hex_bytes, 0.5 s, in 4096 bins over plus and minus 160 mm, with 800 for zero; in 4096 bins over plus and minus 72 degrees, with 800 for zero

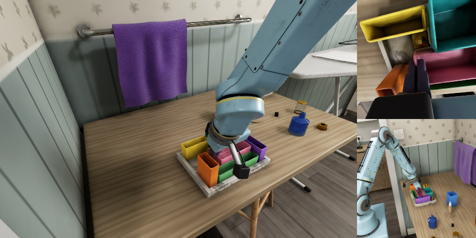R 80 333 356, -14 95 28, 88 -1 48, 2. Base. Camera 385, -2 52 85, 100 4 0

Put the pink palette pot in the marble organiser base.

7E67FE83F800800800FF1800800800
